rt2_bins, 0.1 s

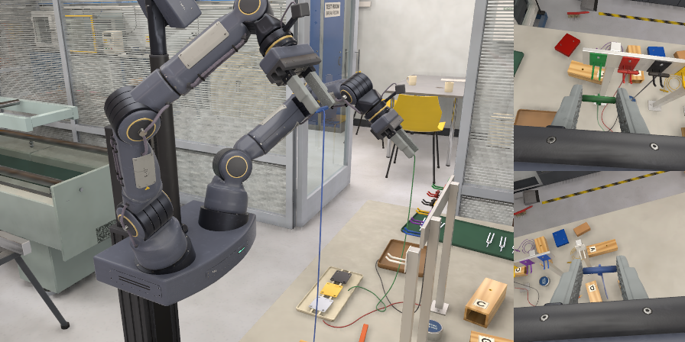R 535 -210 1452, 69 -14 -71, -20 -98 0, 39. L 605 254 1244, 72 2 -70, 3 -100 1, 39. Base. Camera 880 -1022 1634, -48 81 -34, 86 50 -2

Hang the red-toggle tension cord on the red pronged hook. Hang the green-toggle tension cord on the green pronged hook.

0 128 128 128 128 128 128 188 131 129 119 128 127 127 187 128 128 128
